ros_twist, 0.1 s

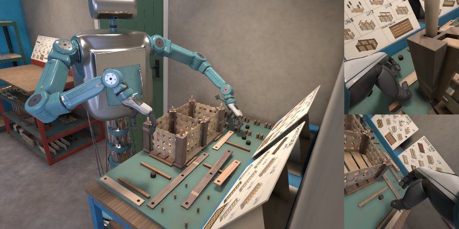R 478 -102 233, 0 0 -100, 82 58 0, 50, tips 15 14 125, 21 79 126, 4 79 126. L 472 472 52, 5 -37 -93, -99 -12 -1, 25, tips 16 -19 106, 16 -75 108, 6 -44 74. Base. Camera 1148 -482 655, -71 56 -43, 61 79 2

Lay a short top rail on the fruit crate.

right_twist: {linear: {x: 0.000, y: 0.000, z: 0.000}, angular: {x: 0.00, y: 0.00, z: 0.00}}
right_gripper: {position: 0.050}
right_thumb: {thumb_x: 0.000, thumb_y: 0.000, thumb_z: 0.000}
right_index: {index_x: 0.000, index_y: 0.000, index_z: 0.000}
right_middle: {middle_x: 0.000, middle_y: 0.000, middle_z: 0.000}
left_twist: {linear: {x: 0.000, y: 0.000, z: 0.000}, angular: {x: 0.00, y: 0.00, z: 0.00}}
left_gripper: {position: 0.026}
left_thumb: {thumb_x: 0.000, thumb_y: 0.000, thumb_z: 0.000}
left_index: {index_x: 0.000, index_y: 0.000, index_z: 0.000}
left_middle: {middle_x: 0.000, middle_y: 0.000, middle_z: 0.000}
cmd_vel: {linear: {x: 0.000, y: 0.000}, angular: {z: 0.00}}
